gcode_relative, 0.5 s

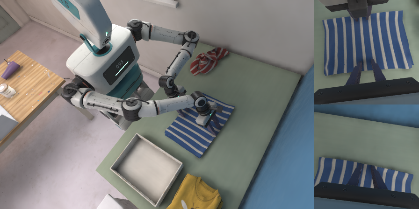R 652 62 18, 42 -1 -91, -1 -100 0, 36. L 449 69 18, 35 0 -94, -1 -100 0, 36. Base. Camera 770 -321 1004, -43 30 -85, 80 57 -20

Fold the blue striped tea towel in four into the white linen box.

T1 G91 G1 X0.2 Y0.0 Z-0.5 A0.0 B-0.2 C0.0 S31.6
T2 G91 G1 X-0.6 Y-0.5 Z-0.5 A0.0 B-0.2 C0.0 S26.4
